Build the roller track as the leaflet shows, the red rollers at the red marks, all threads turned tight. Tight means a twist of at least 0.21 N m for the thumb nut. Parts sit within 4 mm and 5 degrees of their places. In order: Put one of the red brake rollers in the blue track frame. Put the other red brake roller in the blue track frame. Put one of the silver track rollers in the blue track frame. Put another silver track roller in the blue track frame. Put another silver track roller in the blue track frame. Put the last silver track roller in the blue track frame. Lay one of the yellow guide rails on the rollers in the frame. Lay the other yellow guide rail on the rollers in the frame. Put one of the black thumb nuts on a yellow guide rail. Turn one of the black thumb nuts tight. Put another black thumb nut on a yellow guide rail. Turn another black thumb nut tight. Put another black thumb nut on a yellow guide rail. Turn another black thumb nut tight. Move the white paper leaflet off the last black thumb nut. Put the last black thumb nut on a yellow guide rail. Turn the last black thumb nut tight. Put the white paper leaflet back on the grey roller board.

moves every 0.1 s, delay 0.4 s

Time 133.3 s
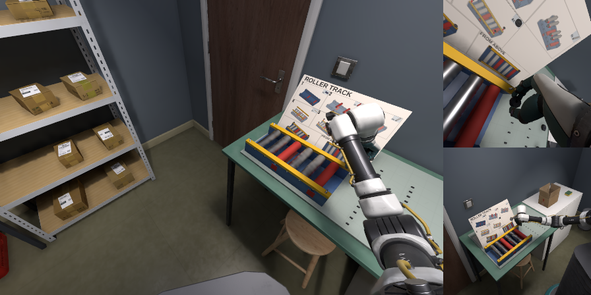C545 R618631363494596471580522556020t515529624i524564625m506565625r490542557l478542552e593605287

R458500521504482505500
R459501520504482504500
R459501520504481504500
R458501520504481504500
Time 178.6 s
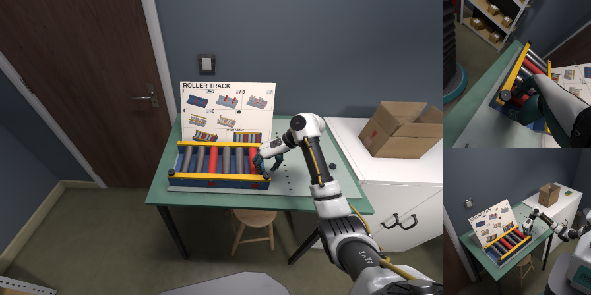C545 R544639362500600499400500505032t515523624i524571625m506570625r490540566l479539560e573616290

R516499491t503504500
R517499512t501501500
R513500528t499500500
R504499536t499499500
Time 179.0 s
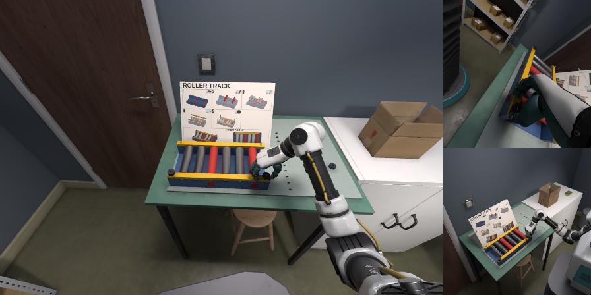C545 R541638350500600500400500505036t513520625i524571626m506571625r490540566l479539560e579619280

R496499538m498492498
R488499529m499490498
R482500512i497493499m500497499
R481499488m500500501
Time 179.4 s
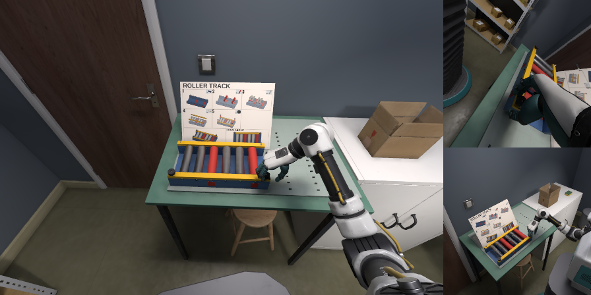C545 R547638353499600500400499504036t516523625i524571626m508578627r490540566l479539560e584616282

R485497470i500499500m500502501
R494497461
R504498463i501501500m500501500
R511499473t513506501
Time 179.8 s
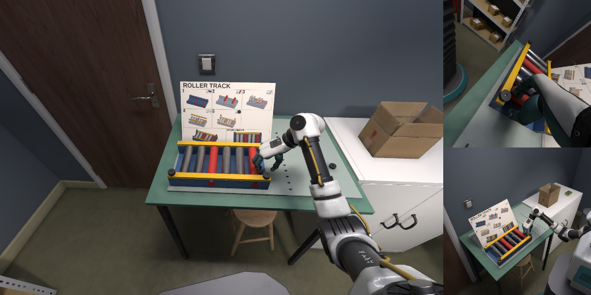C545 R544639362500600499400500505032t515523625i524571626m506569625r490540566l479539560e573616290

R516498491t506505500
R517498512t501501500
R513499528
R503500536
